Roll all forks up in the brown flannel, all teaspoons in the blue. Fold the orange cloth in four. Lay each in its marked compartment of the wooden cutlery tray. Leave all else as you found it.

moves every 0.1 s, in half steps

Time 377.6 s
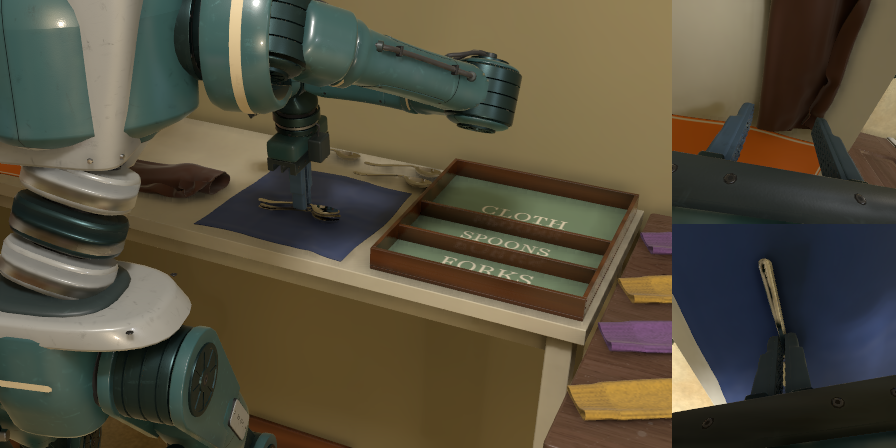C528 R489673599504600508544491590005e547610551 L409664642500600500461500408060e343613605

hold
R500500500500500500511
hold
hold
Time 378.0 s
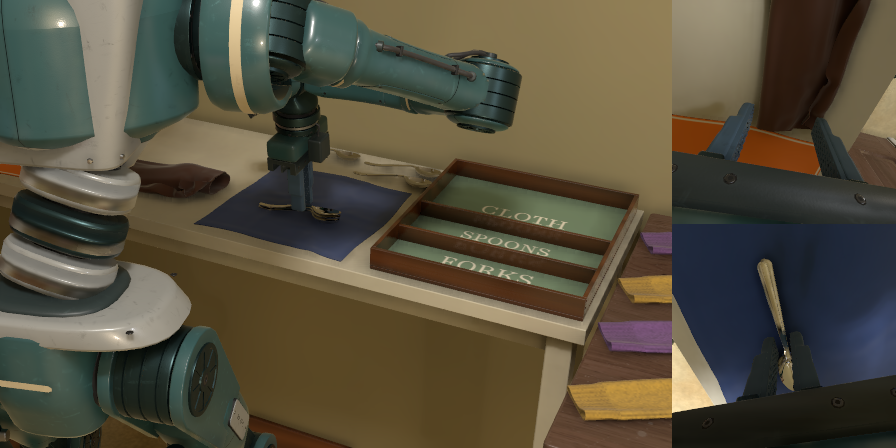C528 R489673599504600508544491590016e547610551 L409664642500600500461500408060e343613605

hold
hold
hold
hold
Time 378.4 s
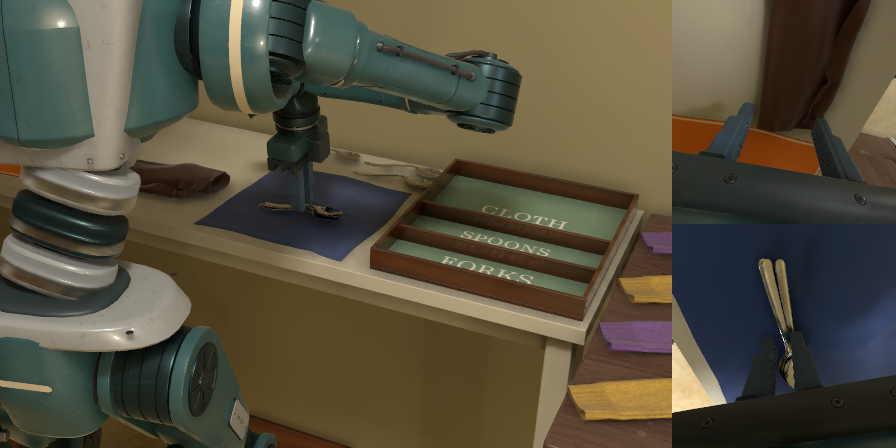C528 R489673599504600508544491590016e547610551 L409664642500600500461500408060e343613605

R500494500
R500486500
R500478500
R499476497500500500503
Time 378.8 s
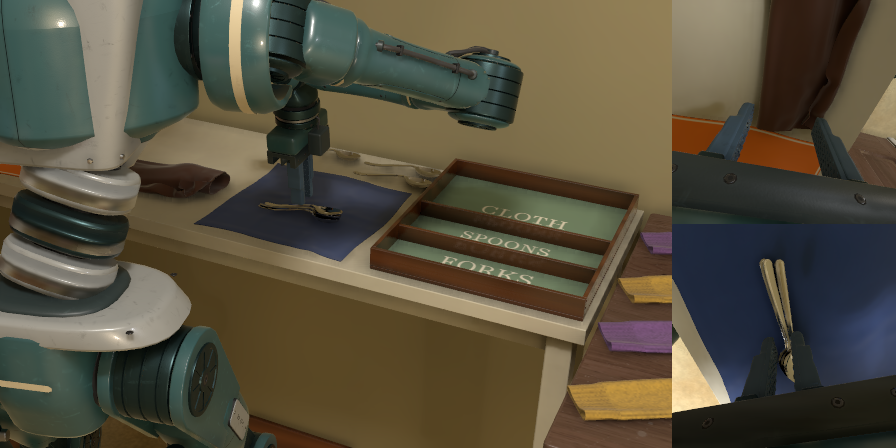C528 R489670599504600508544491590016e547609551 L409664642500600500461500408060e343613605

R499478497
R500484500
R500490500
hold
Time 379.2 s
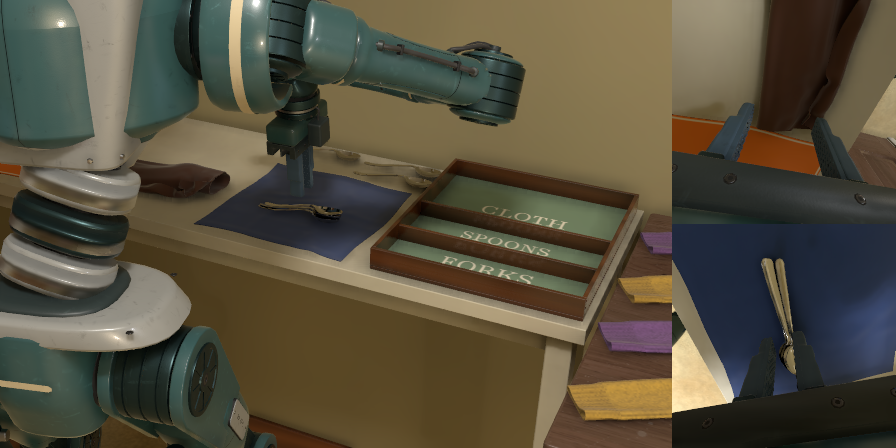C528 R489666599504600508544491590019e548608552 L409664642500600500461500408060e343613605

hold
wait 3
R500498515502500501500
R503494534503500499500
R508488555505500498500
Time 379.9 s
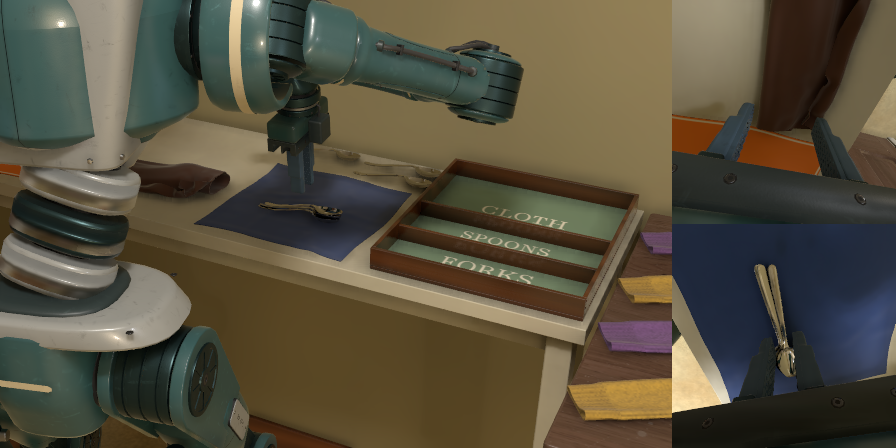C528 R489666603504600509544490589019e547608553 L409664642500600500461500408060e343613605

R510486571506500496500e486490535
R511486584506500496500
R513488590508500497500
R512492587508500497500
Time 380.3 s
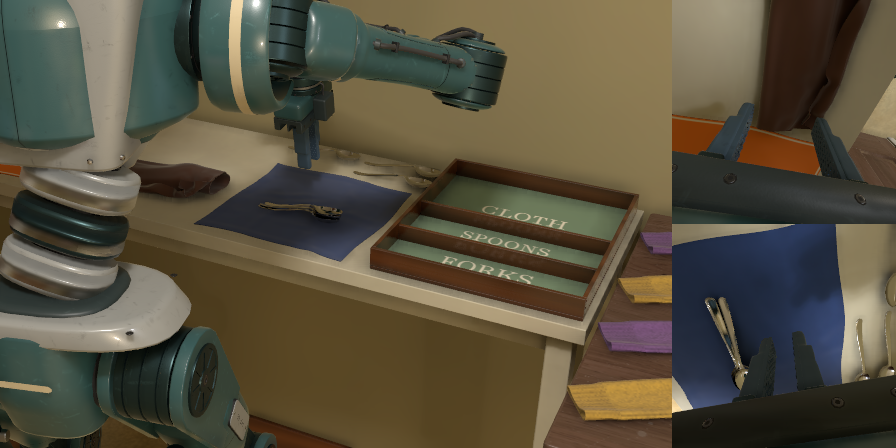C528 R491663620507599513543485589019e543606562 L409664642500600500461500408060e343613605

R513498585508500497500
R513504590508500497500
R514508597509500495500
R516514593509500495500
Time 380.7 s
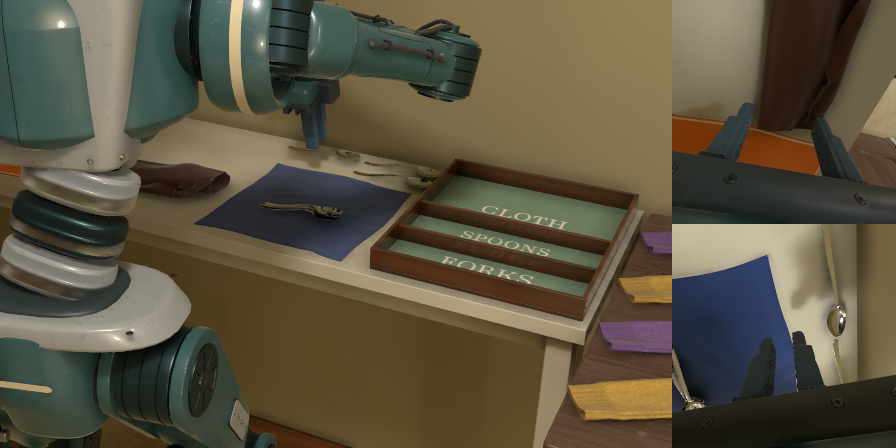C528 R494663640509598518543479588019e535607571 L409664642500600500461500408060e343613605

R515516586508500497500
R511516567507500499500
R507516546505500498500
R505518524
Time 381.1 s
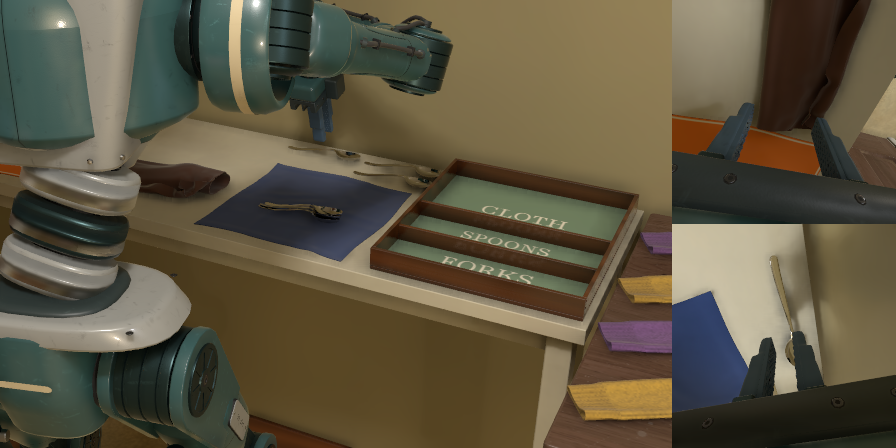C528 R496667654511597522543475587019e527607577 L409664642500600500461500408060e343613605

R503520510
R503518503e497500501
R502514501
hold
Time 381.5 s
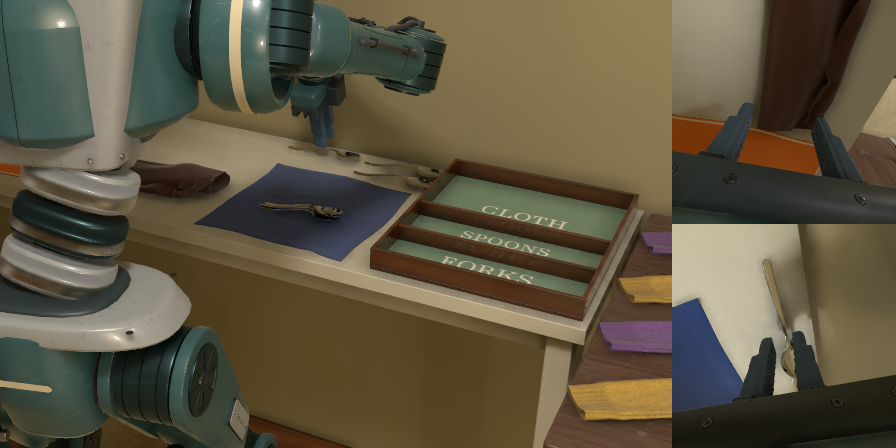C528 R497671657512597523543474587019e526608578 L409664642500600500461500408060e343613605

hold
hold
R501504503
R502510505
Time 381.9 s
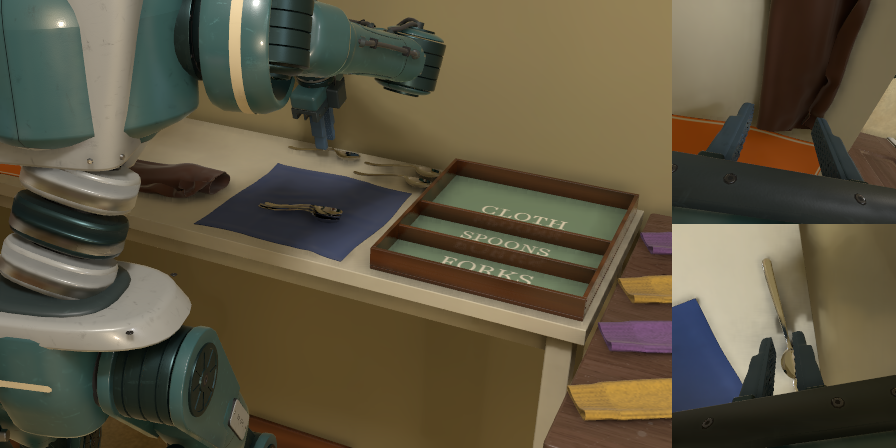C528 R497672657512597523543474587019e526608578 L409664642500600500461500408060e343613605

R502516505
R502520505
R502518505
R502512505
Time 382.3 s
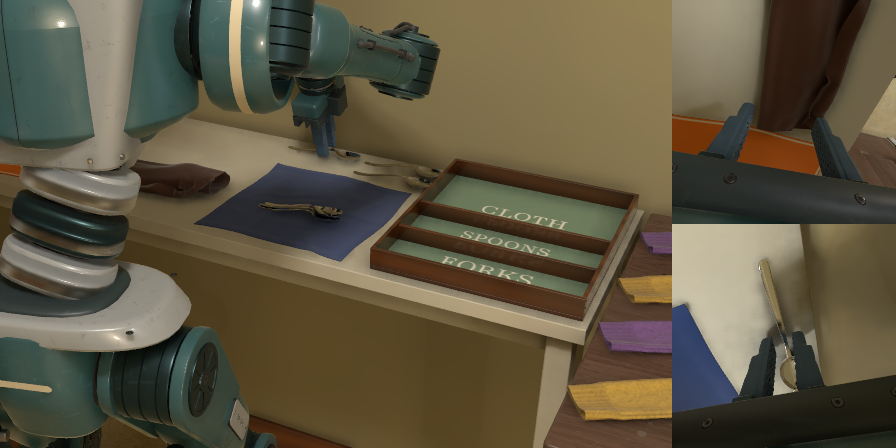C528 R498675658512597523543474587019e524610579 L409664642500600500461500408060e343613605

R501506503
R500502500
hold
R500500500500500500496
hold
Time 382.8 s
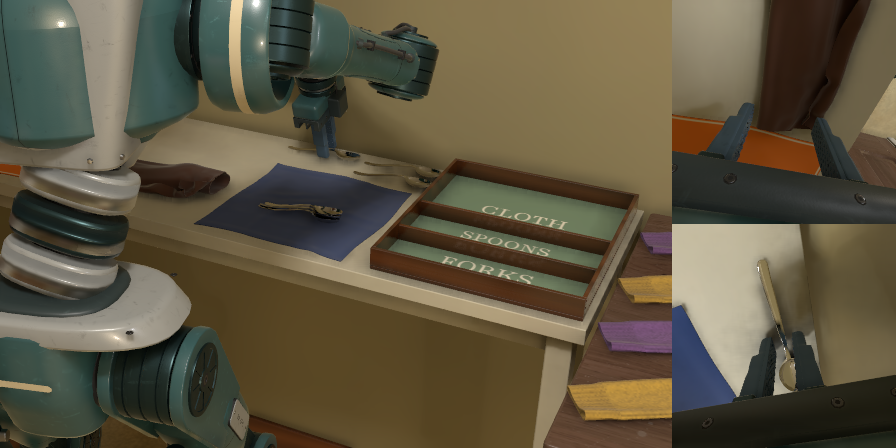C528 R498676658512597523543474587015e523610579 L409664642500600500461500408060e343613605

R500500500500500500496
hold
R500500500500500500497
hold
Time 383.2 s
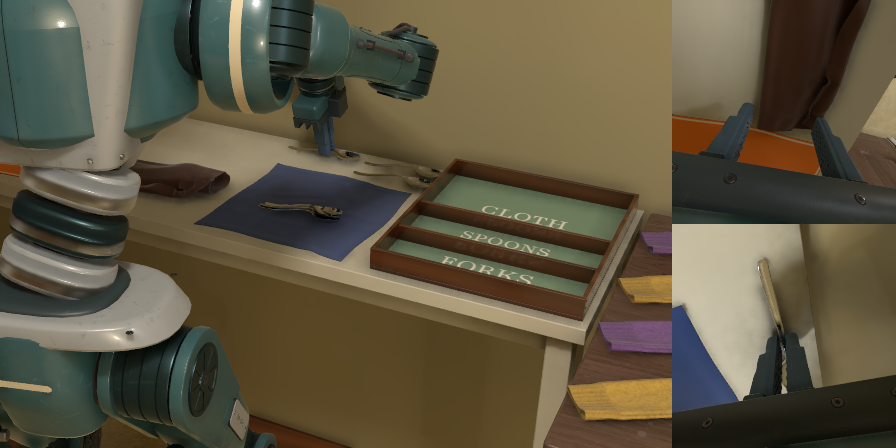C528 R498676658512597523543474587006e523610579 L409664642500600500461500408060e343613605

R500500500500500500497
hold
hold
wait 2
R500500500500500500505
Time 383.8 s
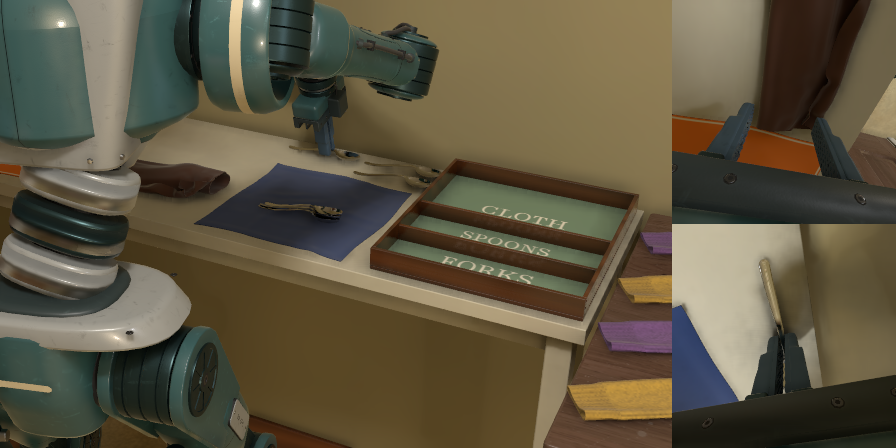C528 R498676658512597523543474587004e523610579 L409664642500600500461500408060e343613605

hold
hold
hold
hold
R499488497
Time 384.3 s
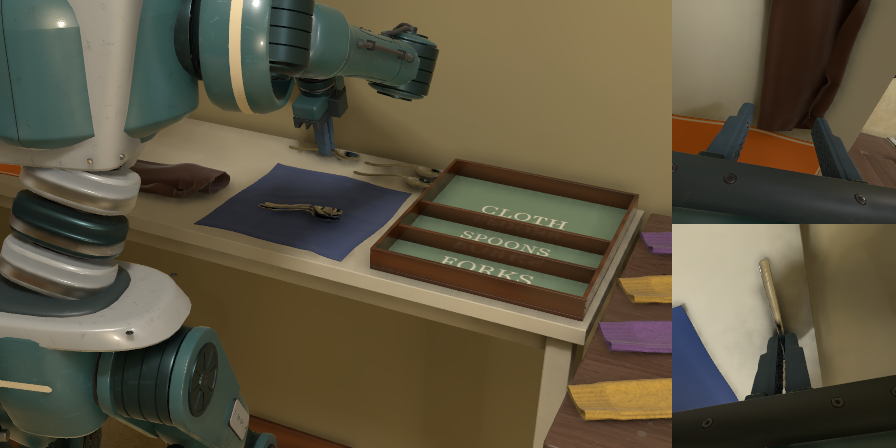C528 R498676658512597523543474587005e523610579 L409664642500600500461500408060e343613605

R498474495
R497464492
R496460490
R491464479
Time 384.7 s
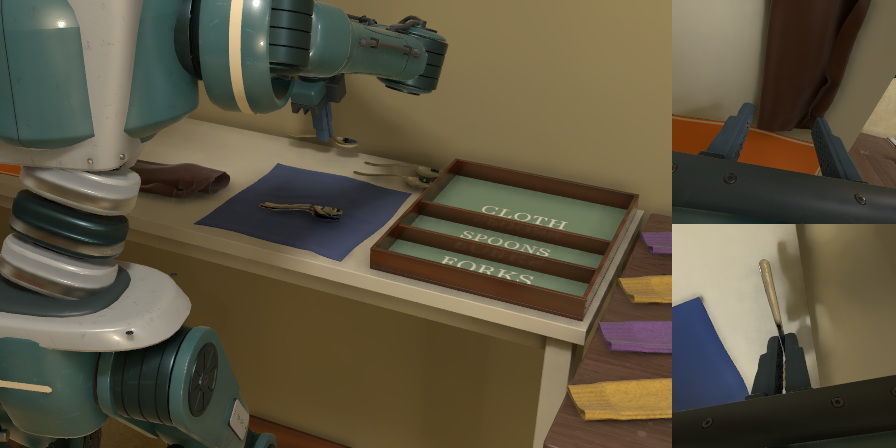C528 R497668656512597523543474587005e526608578 L409664642500600500461500408060e343613605

R489472463
R482476443
R478478426497500501500
R475482414e538494466
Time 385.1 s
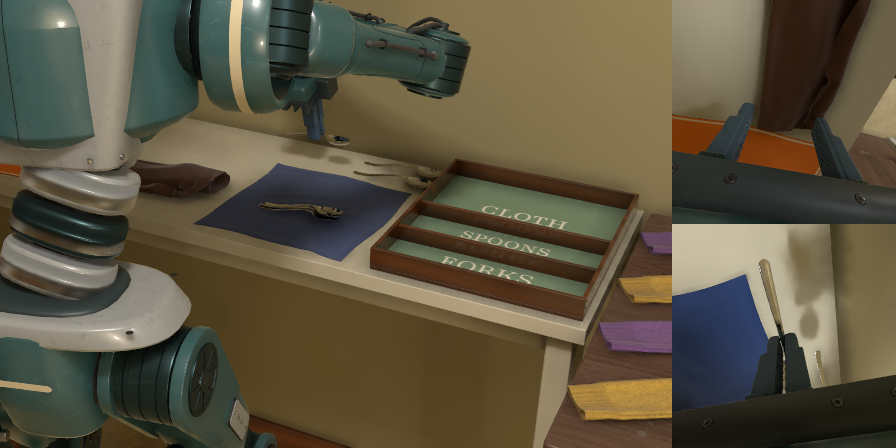C528 R493662642511597523542474587005e533607573 L409664642500600500461500408060e343613605

R474486410497500501500
R474494411497500501500
R472502411
R470512405497500501500
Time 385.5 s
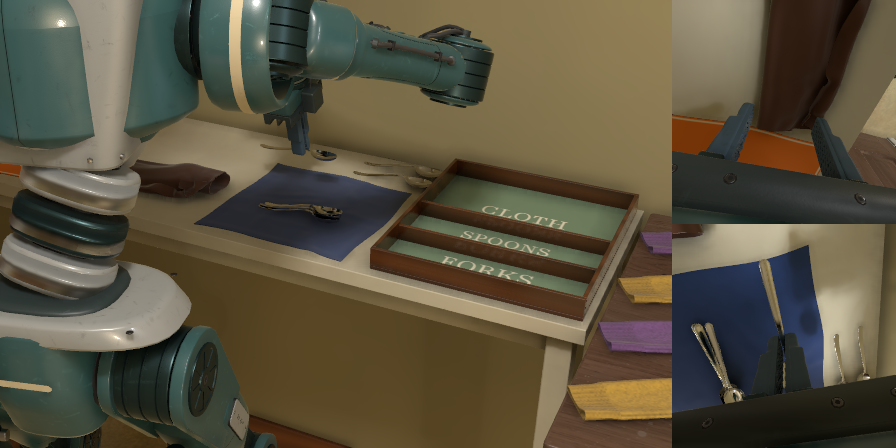C528 R487661622511597522542475587005e540607565 L409664642500600500461500408060e342613605

R468522403497500501500
R470530405497500501500
R471532412497500501500
R479530435497500501500
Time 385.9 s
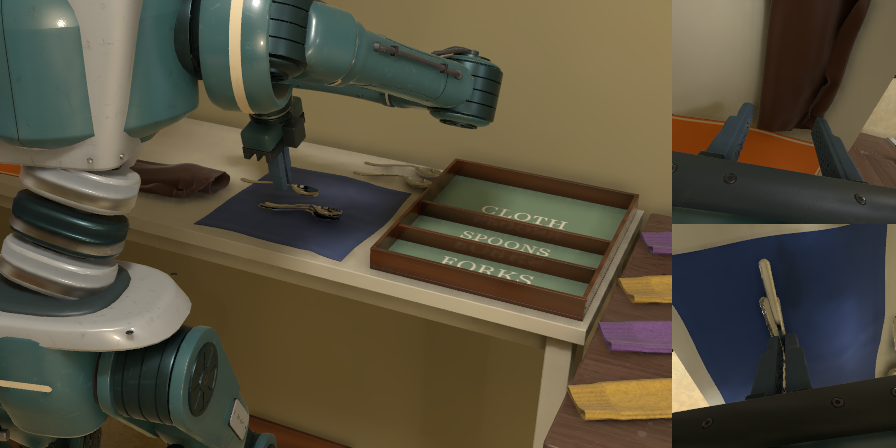C528 R481668603510597521543477587005e542612558 L409664642500600500461500408060e343613605

R489526459
R495522481
R498520495e500502500
R498520499
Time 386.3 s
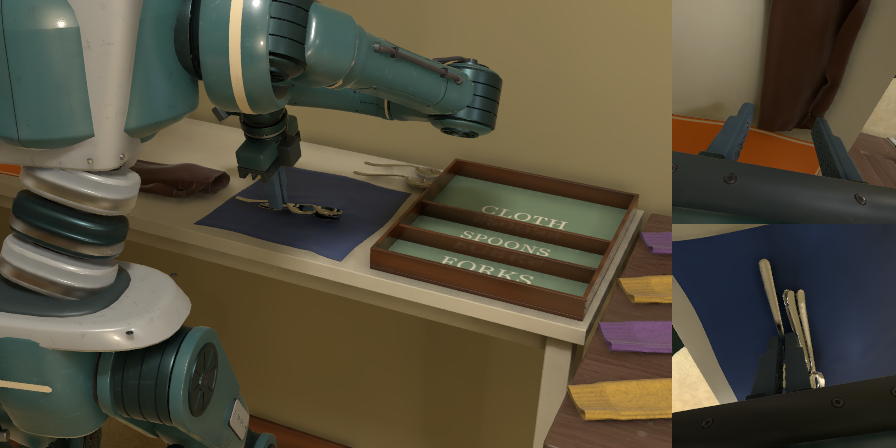C528 R480673599510597520543477588005e542614557 L409664642500600500461500408060e343613605

R499516502
R500512500
R500508500
hold
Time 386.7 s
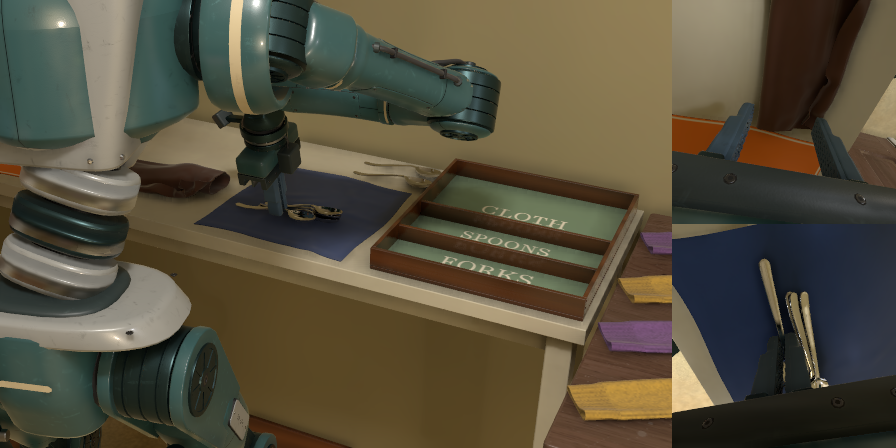C528 R480675599510597520543477588005e542615556 L409664642500600500461500408060e343613605

hold
hold
R498500499500500500510
R499500497500500500507
hold
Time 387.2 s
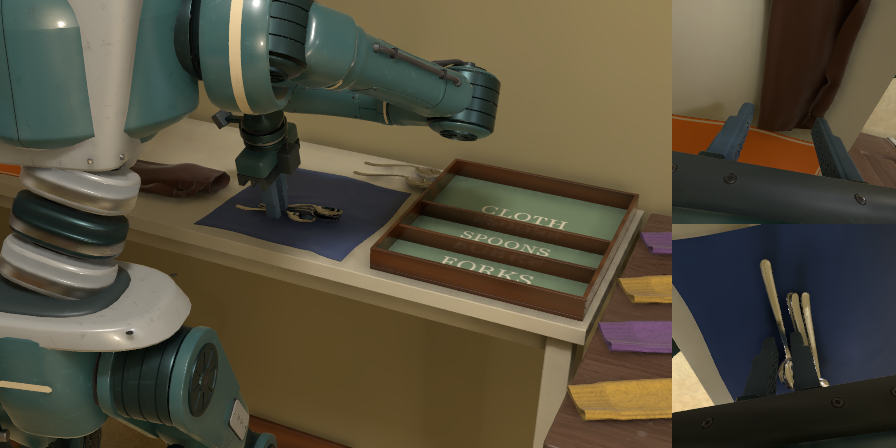C528 R479675599510597520543477588012e542615556 L409664642500600500461500408060e343613605

hold
hold
hold
hold
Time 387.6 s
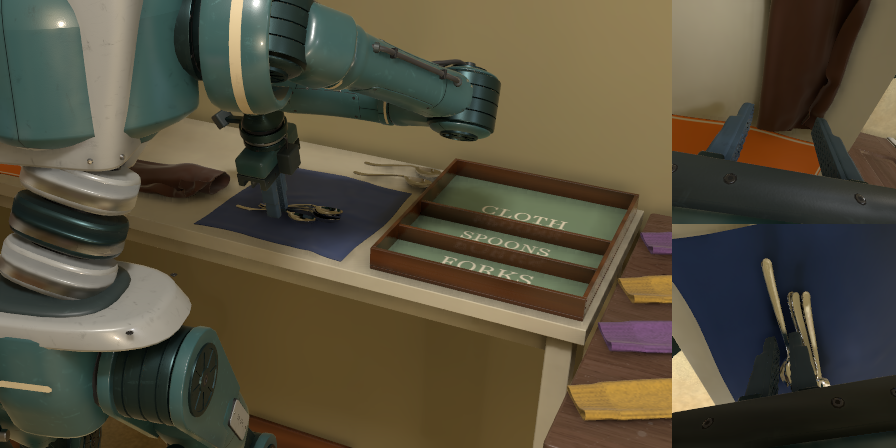C528 R479675599510597520543477588012e542615556 L409664642500600500461500408060e343613605

R498492499
R499484497
R499476497
R499472497
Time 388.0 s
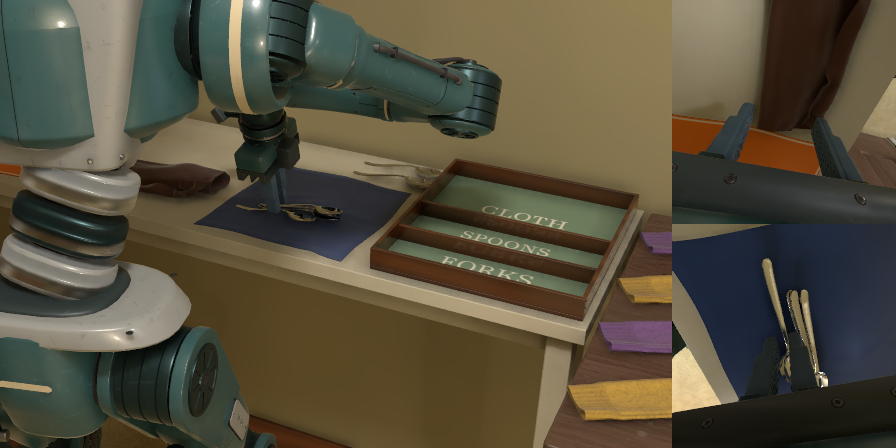C528 R479673598510597520543477588012e542614557 L409664642500600500461500408060e343613605

R499474497
R499480497
hold
R500498500
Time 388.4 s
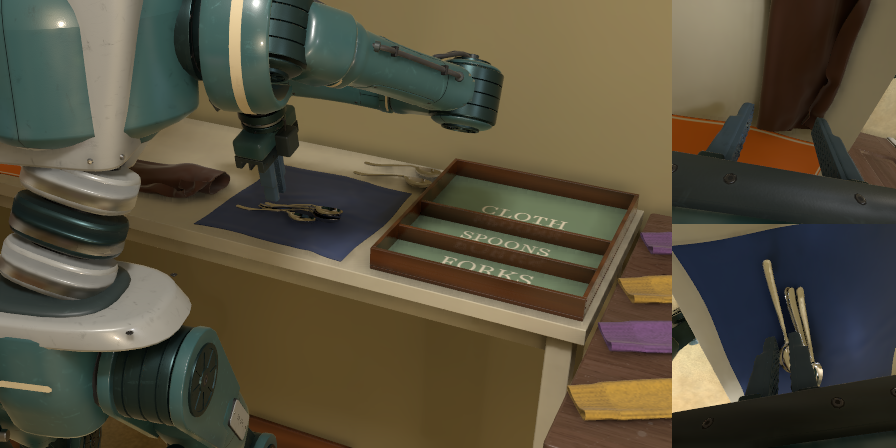C528 R479668598510597520543477588012e543613557 L409664642500600500461500408060e343613605

hold
hold
R512496507499500502503
R527490518497500501504
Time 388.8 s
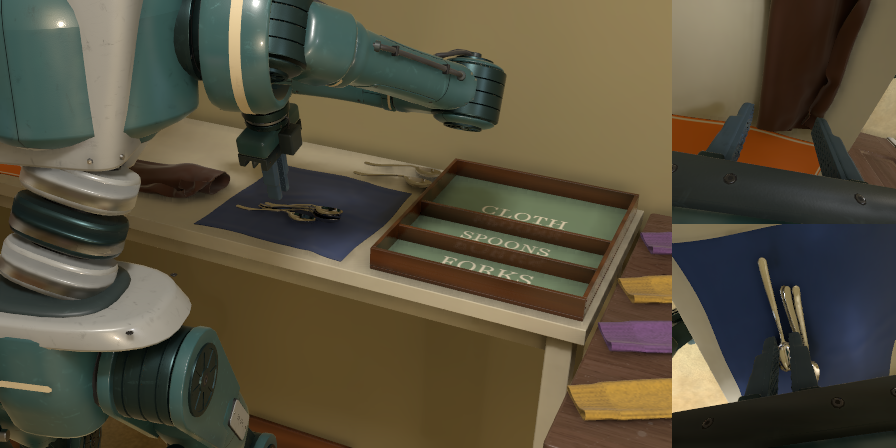C528 R481667599510598520543478588016e543612557 L409664642500600500461500408060e343613605

R547486532496500500500
R562482543495500502500
R571482548494500504500
R576484551494500504500
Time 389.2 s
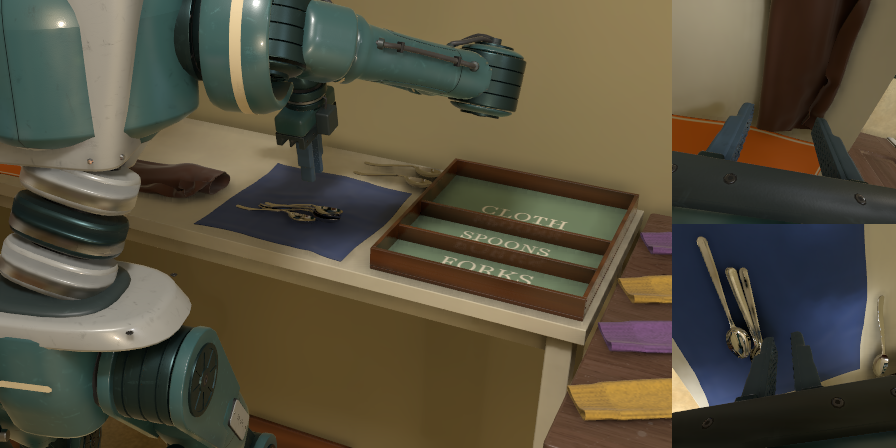C528 R495663608508598516543483589016e548606553 L409664642500600500461500408060e343613605

R574490552495500502500
R571498548495500502503
R573504549495500502500
R576510553495500502500
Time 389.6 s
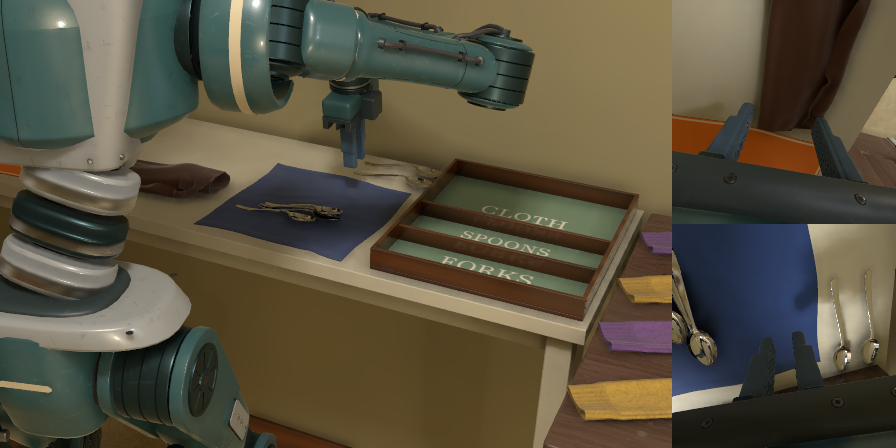C528 R511663620505599511543488589019e550603551 L409664642500600500461500408060e342613605

R574514552495500502500
R566516549495500502500
R551516538
R534516527498500499500
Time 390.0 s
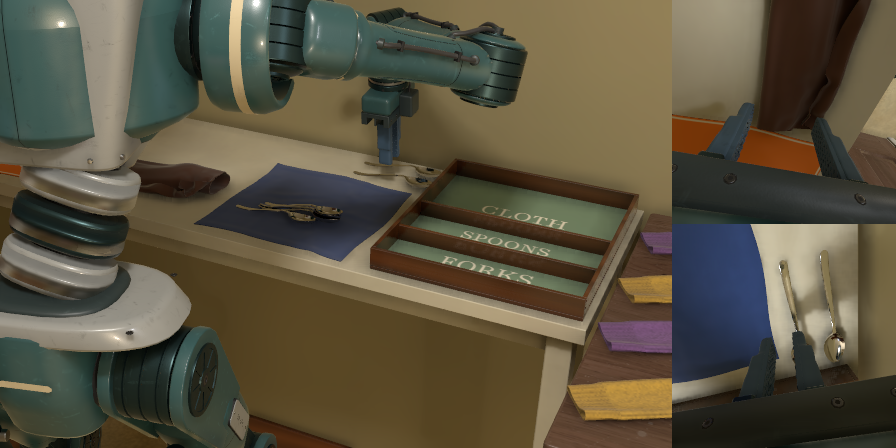C528 R524667629504600508544491590019e548603555 L409664642500600500461500408060e343613605

R518518518
R508520512
R504518506
R503512503e498498504
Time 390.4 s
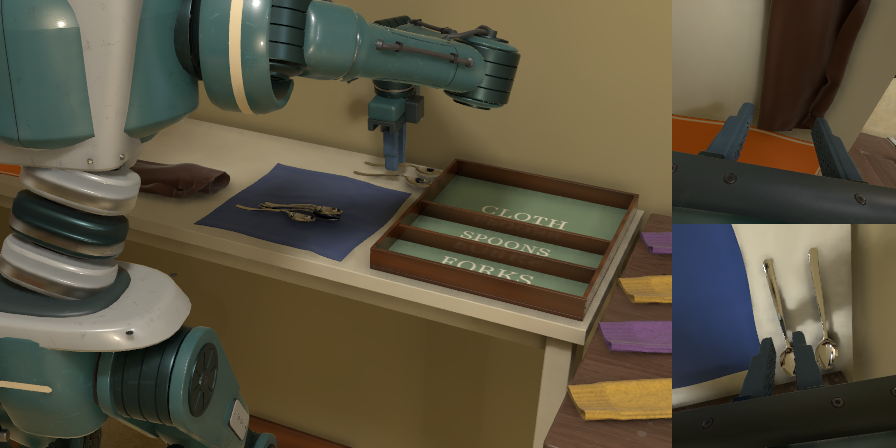C528 R526671632504600507543492590019e547604557 L409664642500600500461500408060e343613605

R501506503
hold
hold
hold
R501506498
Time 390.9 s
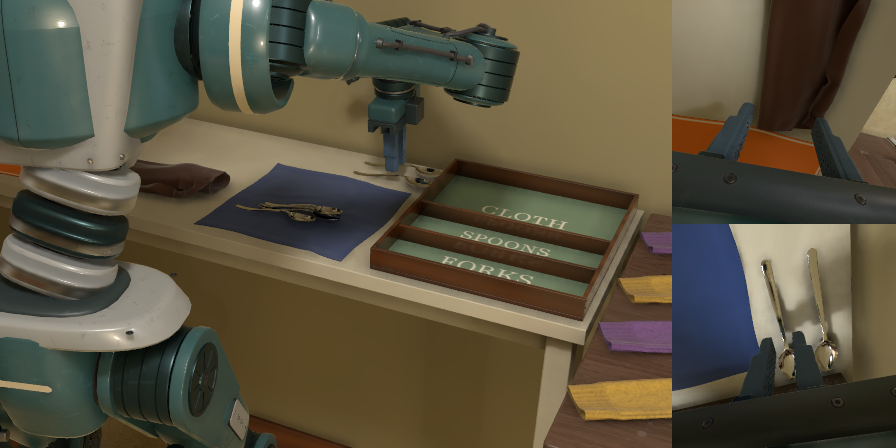C528 R526671632504600508543491590019e547604557 L409664642500600500461500408060e343613605

R500512500
R502516501
R502518501
R502516501
